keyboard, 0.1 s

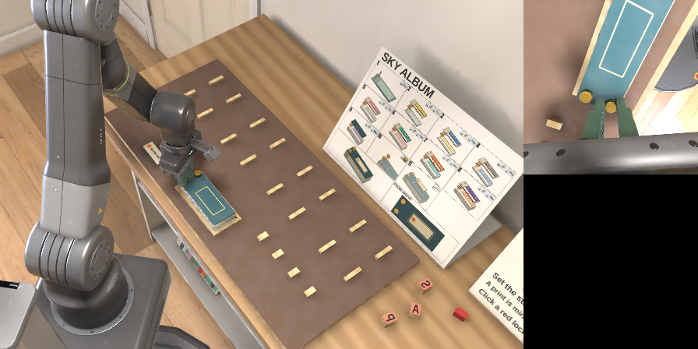R -177 1144 849, 0 100 0, -43 0 -90, 15. Base. Camera 1208, 0 80 60, 100 0 0

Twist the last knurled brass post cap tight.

> e12 x6
